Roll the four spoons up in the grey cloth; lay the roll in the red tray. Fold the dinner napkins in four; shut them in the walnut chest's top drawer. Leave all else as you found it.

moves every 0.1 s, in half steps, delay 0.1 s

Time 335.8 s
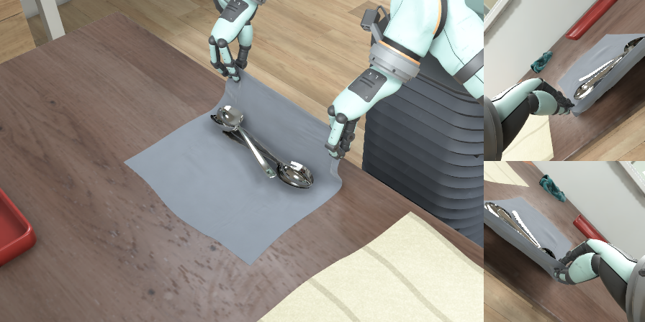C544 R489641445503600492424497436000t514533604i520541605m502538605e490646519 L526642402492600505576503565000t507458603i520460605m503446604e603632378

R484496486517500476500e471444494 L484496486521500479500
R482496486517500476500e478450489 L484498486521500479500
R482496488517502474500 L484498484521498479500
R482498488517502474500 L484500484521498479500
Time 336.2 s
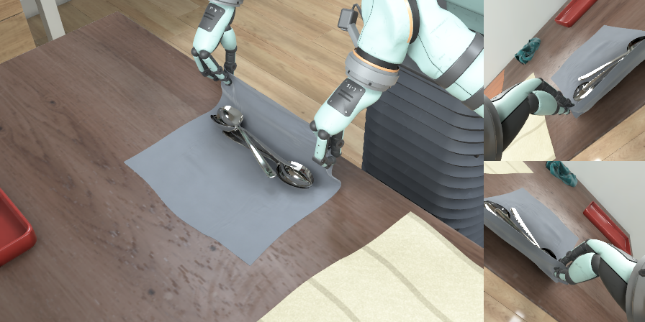C544 R486641442522597506425521437000t514533604i520541605m502538605e483632517 L523642399509597521574479564000t507458603i520460605m503446604e598627377

R482500486515500476500 L484500486522500481500
R482502486515500476500 L484502484522500481500
R484504486517502476500 L484504484521498479500
R482506484517502476500 L484508484521498479500
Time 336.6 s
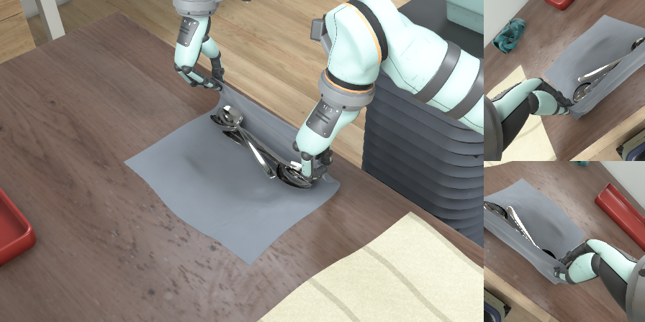C544 R482641439541589518431543442000t514534604i520542605m502538605e482625512 L519643395524590537569457558000t507458603i520460605m503446604e592622378

R480512484517502476500 L482512482520498479500
R480518484517502478500 L480516482520498479500
R480518484515502478500 L482518482520498481500
R482518486514502480500 L484518484518498484500
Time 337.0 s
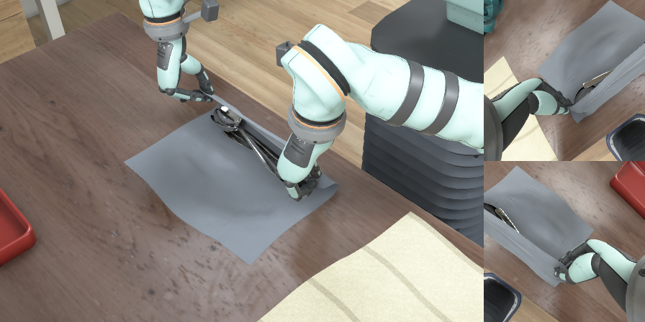C544 R478644436558576529441563450000t514534604i520542605m502537605e483620504 L515646392538577552559437550000t507458603i520460605m503446604e584618382

R484516488512502484500 L488516485514498484500
R491510493509502489500 L493510491511498489500
R496504499505500493500 L498504496505498493500
R500500500502500498500 L500500500
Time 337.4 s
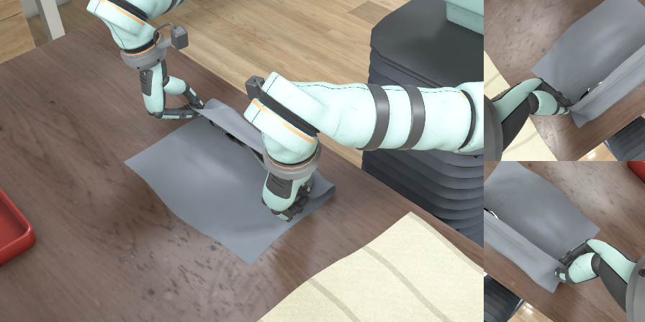C544 R474648433568565535450575458000t514534604i521542605m502537605e488616494 L511649389546564561550424542000t507458603i520460605m503446604e575614389

hold
hold
hold
hold
R503496506
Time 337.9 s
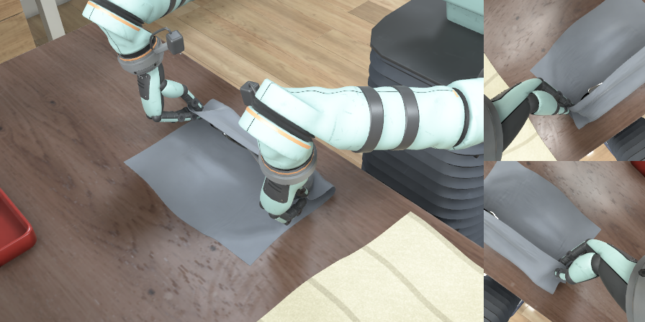C544 R474649432569564535451576458000t514534604i521542605m502537605e488615492 L511650388546564562549424542000t507458603i520460605m503446604e574614390

R505494507 L506496503
hold
L506496501
hold
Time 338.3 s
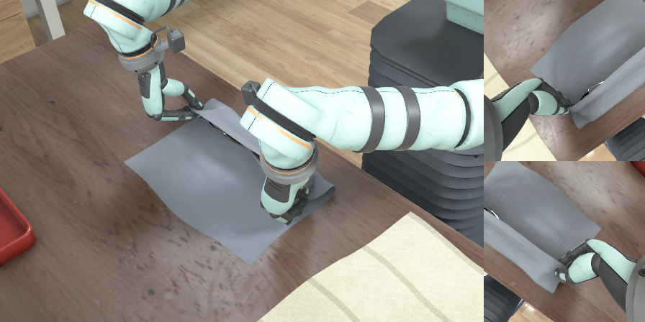C544 R474648433569564535451576458000t514534604i521542605m502537605e488615493 L511650389546564562549424542000t507458603i520460605m503446604e574614389

hold
R502498504 L502498502
R500502502 L500500500
R500504500 L498504496
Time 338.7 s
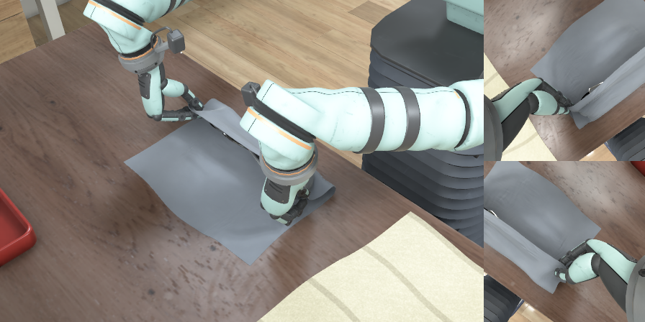C544 R474649433569564535451576458000t514534604i521542605m502537605e488615493 L511650388546564562549424542000t507458603i520460605m503446604e574614390

R500506500 L497508494
R498508500 L495508495
R498508500 L496506497
R500504500 L500504498
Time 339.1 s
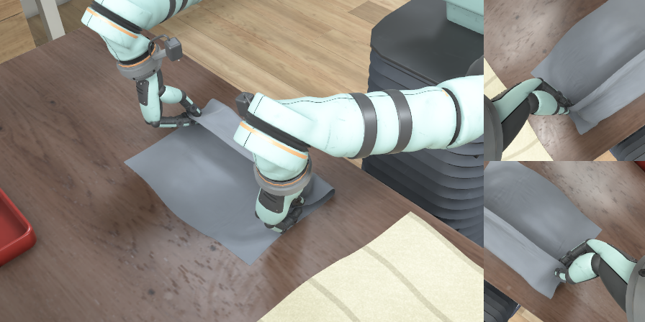C544 R473651432569563535451576458000t514534604i521542605m502537605e489616491 L509653387546563562549423542000t507458603i520460605m503446604e572614392

R500500502 L502504500
R502498502
hold
hold
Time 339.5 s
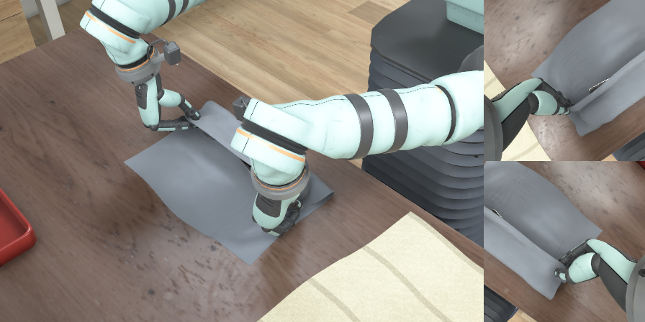C544 R472652431569564535451576458000t514534604i521542605m502537605e490616490 L508653386546564562549424542000t507458603i520460605m503447604e570613394

R502496504
L504496503
hold
hold
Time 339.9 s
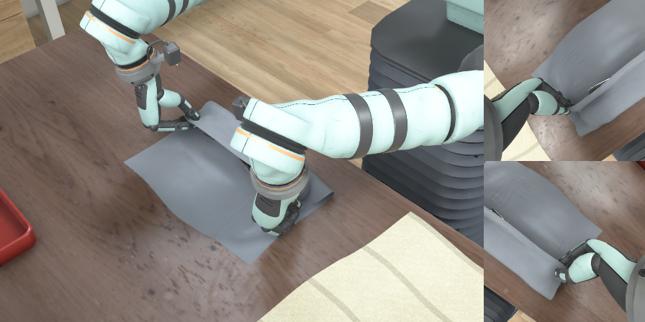C544 R472652431569564535451576458000t514534604i521542605m502537605e490616490 L508653386546564562549424543000t507458603i520460605m503447604e570613394

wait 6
Rt500510497i496492497m501498499 Lt507490496i497508496
R502494504t499501499i497501499m501507500 L506498501t506502500i498499499m500500501
Rt499491500i499511500m500515501 L504496499t506515501i498488501m500498501
R502492502t499489500i499513500 L504494499500502502500t506518501i499485501
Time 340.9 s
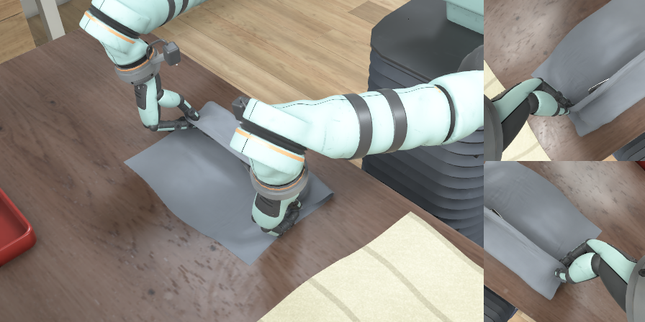C544 R472652431569564535451576458000t514534604i518544606m503539605e490615490 L508653386546564562549424542000t507459603i520460605m503447604e570613394

R500492500498500502500t499489501i500516500m501514500 L504492501t506520501i499483500m500497501
R500492502t500494501i499507499m501507500 L504490501498500502500t502511500m500497501
R502490502i500501499 L502490502t500504500i499497500
R502490502498500502500 L502492502m500499500
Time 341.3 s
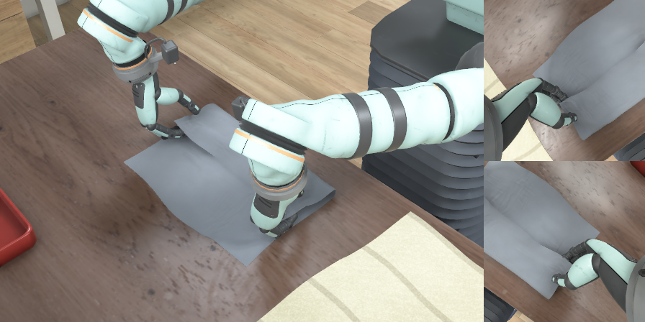C544 R471651431568564535450576458021t512523605i518558606m503555605e490615490 L508653385546565561550424542021t513478604i518444605m503445606e569612394

R500492502i500499500 L502492502498500502500t499499500
R500492502498500502500 L502490500t500499500m500501499
R500488498497500504500 L502488498497500504500
R496484497495500507500 L500484498493500507500
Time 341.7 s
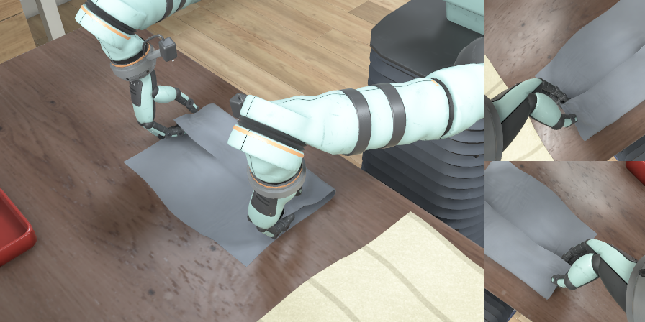C544 R471650430567566534449575457021t513523605i518556605m504556605e490614489 L507652384545566561551425543021t513478604i517444605m503444605e568610395

R491482495493498511500 L497480494491502509500
R489480491492498513500 L493478493489502511500
R489478489490498515500 L491478493485502512500
R489480491490498517500 L491480493483502512500
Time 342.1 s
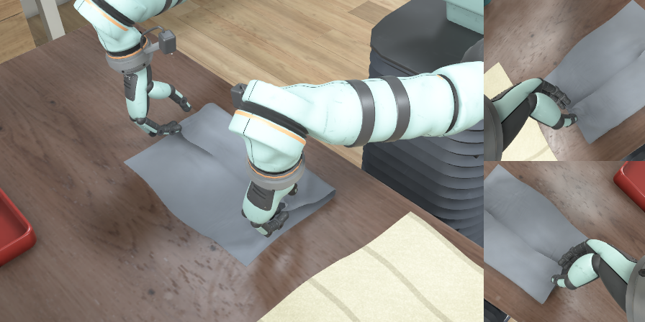C544 R468647428562572532444568453021t513523605i518556605m504556605e490612489 L505648382541572556556432547020t513477604i517444605m503445605e570609393

R489484491488498520500 L493482493484502514500
R487486492487498522500 L491486493482502516500
R489490489485496524500 L491490493480502517500
R489492489485498524500 L491490493478504519500
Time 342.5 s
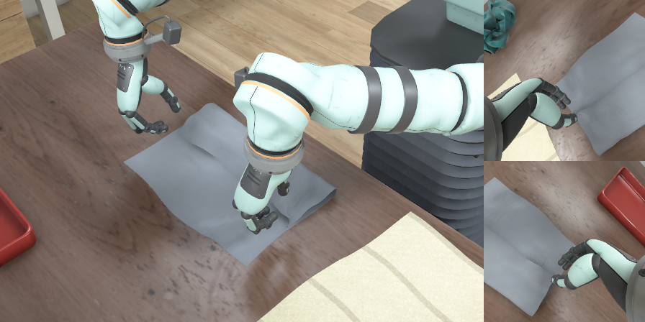C544 R464645425550583526436555447021t513523605i518556605m504556605e489612491 L501646379534583545563445555020t513477604i517444605m503445605e573610390

R489492491485498524500 L491492493476504519500
R491492489485498524500 L491492493478502519500
R489494491485498524500 L491492493480502519500
R489494491487498522500 L491492495482502516500
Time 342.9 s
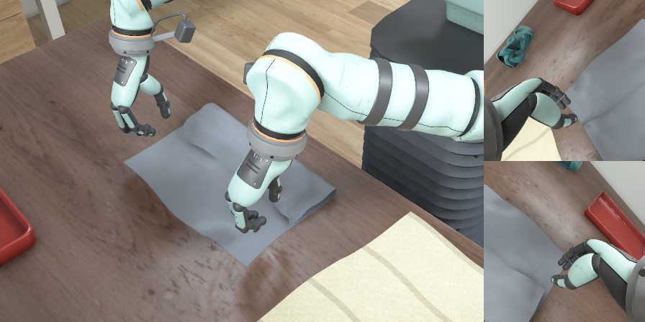C544 R460644421532593517428536440021t513523605i518556605m504556605e487616496 L498645377522593529571465561020t513477604i517444605m503445605e578613386

R495496493490498515500 L494494499485500512500
R498496496493500511500 L498496498491500507500
L500496500495500505500
hold
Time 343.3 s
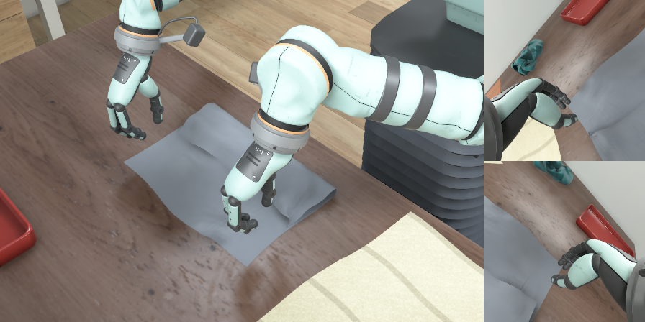C544 R457644419520598510425521437021t513523605i518556605m504556605e486618498 L496644375513597518574478563020t513477604i517444605m503445605e580615385

hold
hold
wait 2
L500498502
R502498502
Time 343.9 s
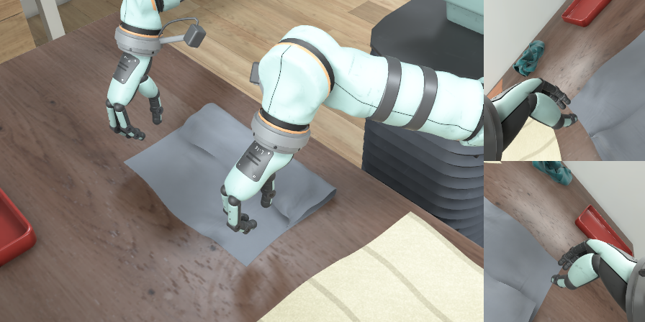C544 R457644419519598509425521437021t513523605i518556605m504556605e486618499 L496644375512598517574480564020t513477604i517444605m503445605e581616384

L502496502
R502496502
hold
R506496501502500498500t500495500i500505500m500505500 L503496506502500498500t500506500i500494500m500494500
R512498502503500494500t500490500i500511500m500511500 L504498512507500495500t500511500i500489500m500488500
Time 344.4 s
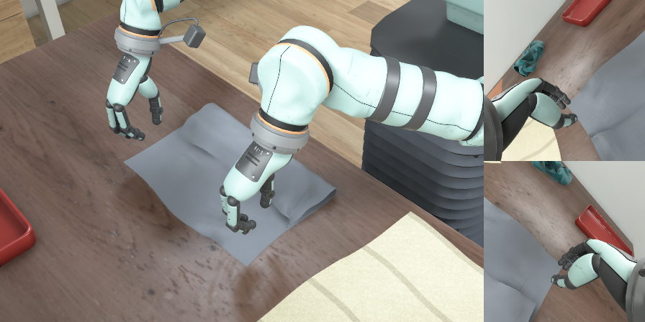C544 R457644419520598509425521437021t513523605i518556605m504556605e486618498 L496644375512598517574480564020t513477604i517444605m503445605e580616385

R521500503505500489500t500486500i500514500m500514500 L504500518511498494500t500514500i500486500m500486500
R529500502506502483500 L505500526515498492500
R533500502507504479500 L506502531519498488500
R534500502509504479500 L504502534521496487500
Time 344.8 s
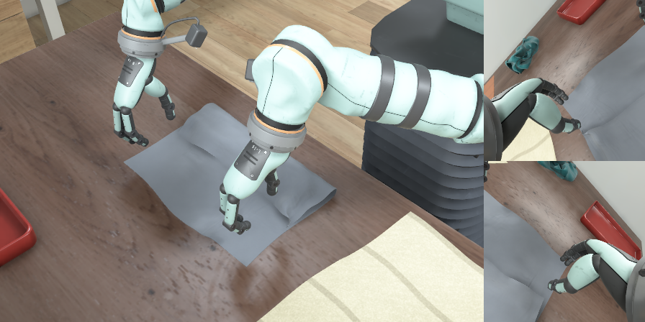C544 R461644419528595513427529439046t513511605i518569605m504569606e486618497 L496645379517595525573471562046t513490604i518431606m503431605e579615386

R535502504509502479500 L504502532521496487500
R535502504509502479500 L504502534521498487500
R531502502507502479500 L506502531519498489500
R527504503508502481500 L506504528517496490500
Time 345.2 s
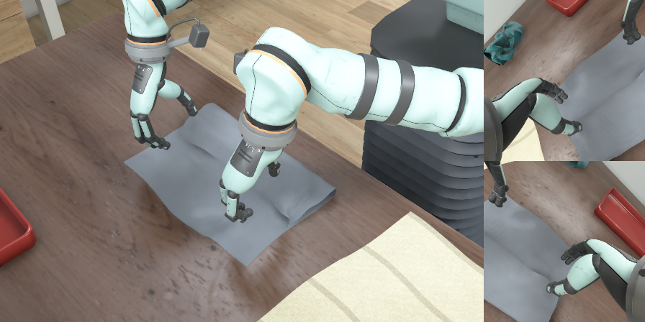C544 R469645419544588518432545443050t513508605i518570605m504571605e488617493 L497646387525588540567454558050t513492604i518429605m503430605e574614389

R523506505506504485500 L507506521515496492500
R519508506504504487500 L506508515511498494500
R515510506505502489500 L506510513509498495500
R511510505505502489500 L506510513509498493500
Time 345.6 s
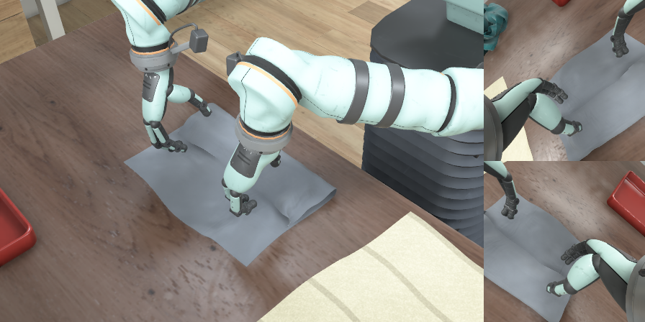C544 R474647420555581521437556447050t513508605i518570605m504571605e489617492 L498648391530581550563444554050t513492604i518429605m503430605e573614391

R511508505505502491500 L506508513509498493500
R513508506505502491500 L507508511507498495500
R513506508503502494500 L509506511506498497500
R513502508 L511502511
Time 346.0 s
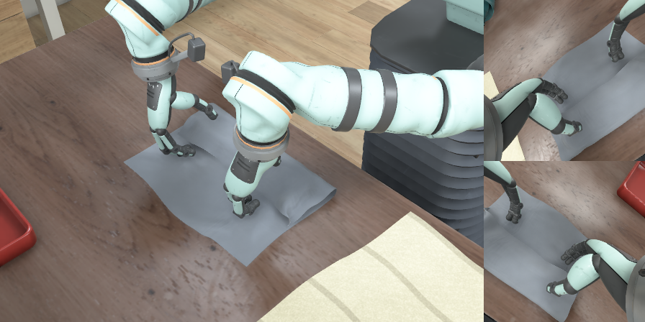C544 R476650421561576523440563450050t513508605i518570605m504571605e490618491 L498651394533576556559437551050t513492604i518429605m503430605e571615393

R511498511500500498500 L513500510502500500500
R512498513 L513498510
R511498511 L513496510
R511496511 L513496510
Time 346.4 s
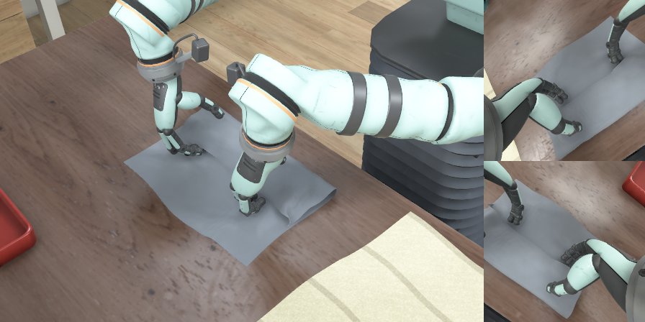C544 R478651422562575523442564450050t513508605i518570605m504571605e489619493 L500651396533575558559436550050t513492604i518429605m503430605e573617391

R513496510 L513498510
R513496510 L511496511
R511496511 L511496509
R509496509 L509498507
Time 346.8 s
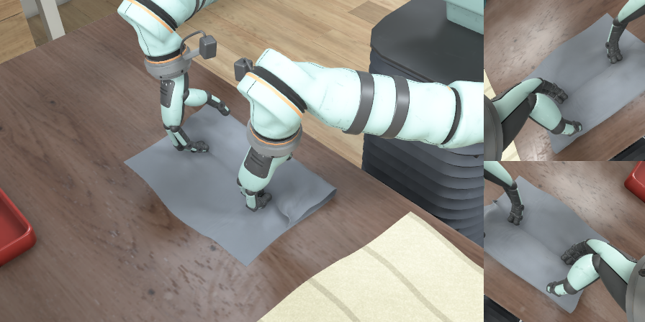C544 R481651424562575523441564451050t513508605i518570605m504571605e488621495 L503651398533575557559436550050t513492604i518429605m503430605e576618389

L507498505
L504496503
hold
hold
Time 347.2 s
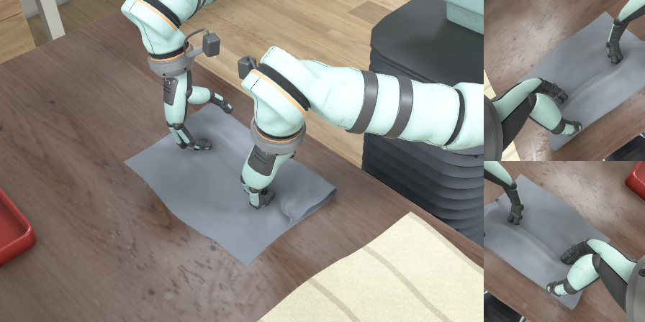C544 R482651425563575523442564451050t513508605i518570605m504571605e488621496 L504652399533575557559436550050t513492604i518429605m503430605e577619389

hold
R504496503 L504496503
R505496505 L506496503
R505496507502500500500 L508496503502500498500
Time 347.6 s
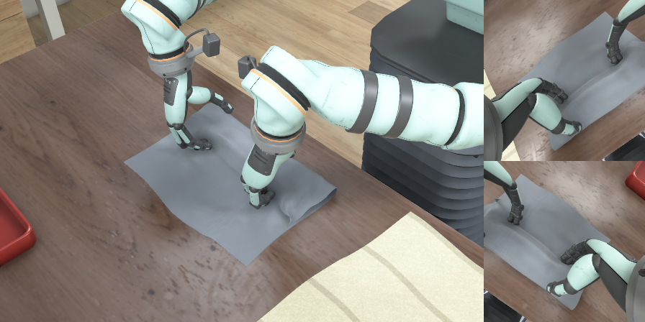C544 R482651425563575523442564451050t513508605i518570605m504571605e488622497 L504651399533575558559436550050t513492604i518429605m503430605e577619389

R505498509 L509496505
R507496511 L511496505
R507496511500500498500 L511498507
R507496509502500498500 L511496507502500498500
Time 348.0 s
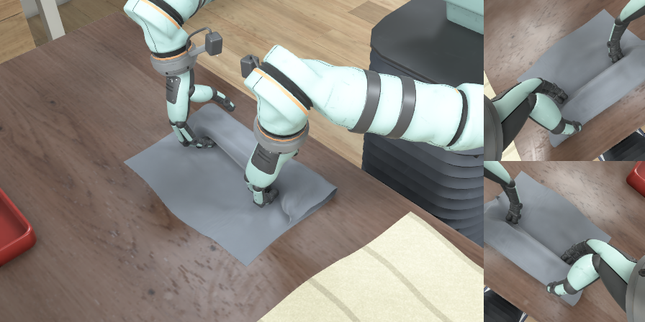C544 R483651426563574524442565451050t513508605i518570605m504571605e487622498 L505651399534574558558435549050t513492604i518429605m503430605e578619388

R507496509502500498500 L511496507
R507496509 L511496505
R507496509 L509496505502500498500
R505496507502500498500 L509496505m500499501
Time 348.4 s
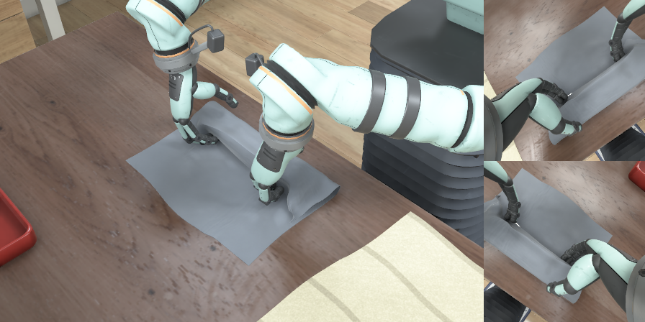C544 R484651428564573524443566452050t513508605i518570605m504571605e486622500 L507651401535573559557434549050t513492604i518429605m503430605e579619387

R503496506
hold
R502496504
hold
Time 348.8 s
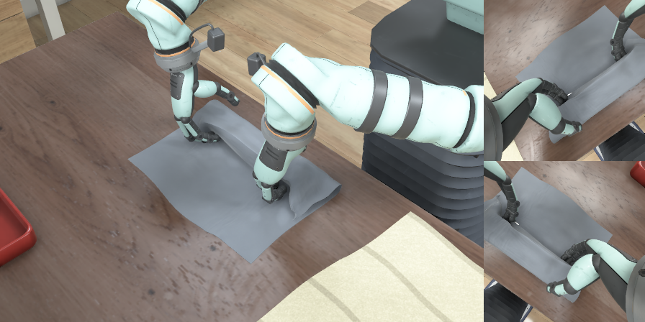C544 R484651429565572525443567452050t513508605i518570605m504571605e486622500 L508651401535573559557433548050t513492604i518429605m504429606e579619386

hold
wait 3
Rm499499499 Lm500500499
hold
hold
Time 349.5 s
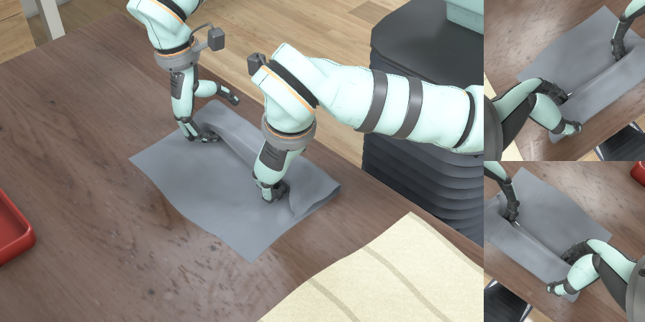C544 R484651429565572525443567452050t513508605i518570605m504571605e486622500 L508651401535572559557433548050t513492604i518429605m504429605e579619386

hold
hold
R500496500t500502500i500498500m501498501 Lt500499500
R498494498498500502500t500503500i500497500m501499501 L500496498t500495500i500503500m500501500
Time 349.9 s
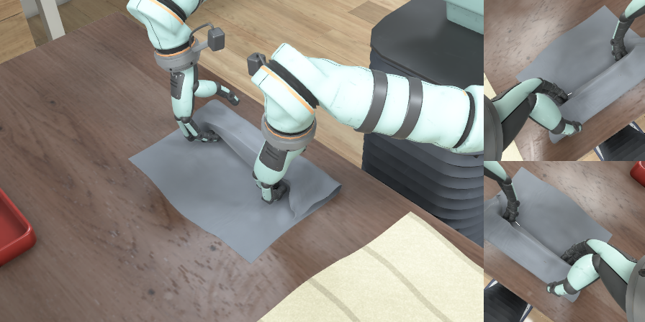C544 R484651429565572525443567452050t513508605i518570605m503570605e486622500 L508651401535572559557433548050t513492604i518429605m504429605e579619386

R496492497t500501500i500498500 L497494494498500502500t500498500i500502500m500502501
R494492497498500502500t500503500i500498500m500499500 L495492493t500496500i500502500m500501500
R491490495497500504500t500500499i500501500 L493490491497500504500t500501500m500501500
R487490494497500506500i500501500 L491490489495500505500m500501500
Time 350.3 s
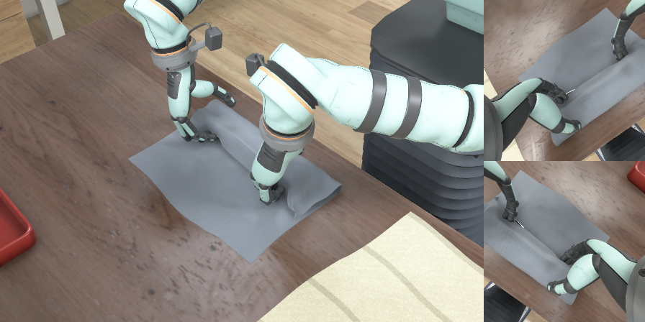C544 R483650428563573524443566451046t513510605i518568605m504569606e486621499 L507651400535573559557434549046t513489604i517431605m504430605e579619387

R485490492495498509500t500499500i500501500 L490488485491502507500t500501500
R483488492494498515500 L492488483487502510500
R481486492492496519500e507504489 L491486479481504511500
R479486491491496521500 L489486477479506511500
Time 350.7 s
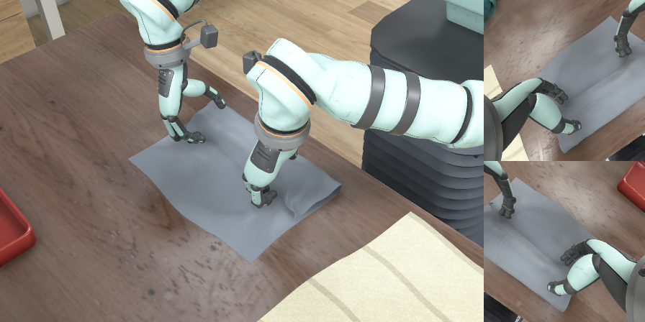C544 R479649426558579522438560449047t513510604i518569605m503569605e486620498 L504649396531579553561440552046t513490604i517431605m504431605e578617387

R477488491491496523500 L489488477479504513500
R477490491489496526500 L489490479478504515500
R479494491489496526500 L489494479476504515500
R481500490489496526500 L489500481476504515500
